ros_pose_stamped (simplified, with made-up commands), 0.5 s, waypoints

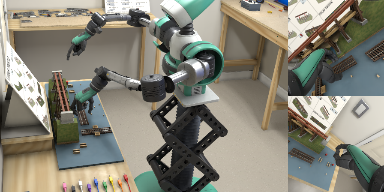R 504 -278 200, 0 1 -100, 100 -1 0, 0, tips 32 78 95, 29 109 121, 6 40 64, -10 38 59, -22 38 55. L 535 28 46, -1 0 -100, -100 0 1, 45, tips 15 -16 124, 24 -77 125, 6 -77 125, -10 -40 66, -21 -39 60. Base. Camera 777 1657 981, -28 -84 -46, -96 29 6
right_pose: {position: {x: 0.5039, y: -0.2782, z: 0.2005}, orientation: {x: -0.710, y: -0.704, z: -0.004, w: 0.003}}
right_gripper: {position: 0.0000}
right_thumb: {thumb_x: 0.0323, thumb_y: 0.0782, thumb_z: 0.0946}
right_index: {index_x: 0.0288, index_y: 0.1095, index_z: 0.1212}
right_middle: {middle_x: 0.0055, middle_y: 0.0400, middle_z: 0.0639}
right_ring: {ring_x: -0.0096, ring_y: 0.0378, ring_z: 0.0588}
right_little: {little_x: -0.0219, little_y: 0.0378, little_z: 0.0549}
left_pose: {position: {x: 0.5354, y: 0.0284, z: 0.0461}, orientation: {x: 0.708, y: -0.706, z: -0.001, w: 0.004}}
left_gripper: {position: 0.0454}
left_thumb: {thumb_x: 0.0150, thumb_y: -0.0165, thumb_z: 0.1245}
left_index: {index_x: 0.0238, index_y: -0.0769, index_z: 0.1253}
left_middle: {middle_x: 0.0064, middle_y: -0.0768, middle_z: 0.1250}
left_ring: {ring_x: -0.0096, ring_y: -0.0405, ring_z: 0.0662}
left_little: {little_x: -0.0213, little_y: -0.0391, little_z: 0.0596}
base: {forward: 0.0000, left: 0.0000, turn_left: 0.000}

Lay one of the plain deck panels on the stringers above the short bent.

right_pose: {position: {x: 0.5041, y: -0.2778, z: 0.2007}, orientation: {x: -0.711, y: -0.704, z: -0.003, w: 0.003}}
right_thumb: {thumb_x: 0.0322, thumb_y: 0.0783, thumb_z: 0.0947}
right_index: {index_x: 0.0289, index_y: 0.1094, index_z: 0.1212}
right_middle: {middle_x: 0.0056, middle_y: 0.0400, middle_z: 0.0638}
right_ring: {ring_x: -0.0096, ring_y: 0.0378, ring_z: 0.0587}
right_little: {little_x: -0.0218, little_y: 0.0379, little_z: 0.0549}
left_pose: {position: {x: 0.5361, y: 0.0293, z: 0.0212}, orientation: {x: 0.708, y: -0.706, z: 0.000, w: 0.002}}
left_gripper: {position: 0.0453}
left_thumb: {thumb_x: 0.0152, thumb_y: -0.0162, thumb_z: 0.1243}
left_index: {index_x: 0.0239, index_y: -0.0764, index_z: 0.1254}
left_middle: {middle_x: 0.0063, middle_y: -0.0770, middle_z: 0.1250}
left_ring: {ring_x: -0.0097, ring_y: -0.0405, ring_z: 0.0664}
left_little: {little_x: -0.0207, little_y: -0.0386, little_z: 0.0597}
base: {forward: 0.0001, left: -0.0001, turn_left: 0.000}
